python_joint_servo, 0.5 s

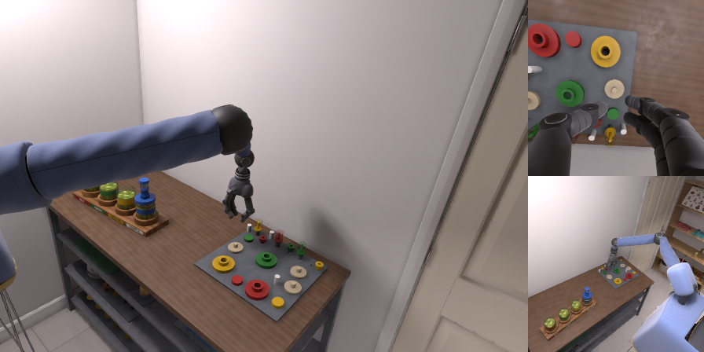R joints 106 34 -125 81 -65 18 47, 897 -311 188, 0 3 -100, 0 100 3, 27, tips 0 -26 176, 15 24 178, -15 24 178. Torso joints 799. Base. Camera -42 -1028 951, 75 49 -44, 58 -81 10
arm.servo_j([1.852, 0.592, -2.176, 1.417, -1.140, 0.314, 0.826])
arm.gripper.move(0.027)
arm.move_thumb(0.000, -0.026, 0.176)
arm.move_index(0.015, 0.024, 0.178)
arm.move_middle(-0.015, 0.024, 0.178)
torso.move(0.799)
base.move(0.000, 0.000, 0.000)

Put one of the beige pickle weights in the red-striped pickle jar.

arm.servo_j([1.806, 0.594, -2.181, 1.388, -1.109, 0.284, 0.806])
arm.gripper.move(0.028)
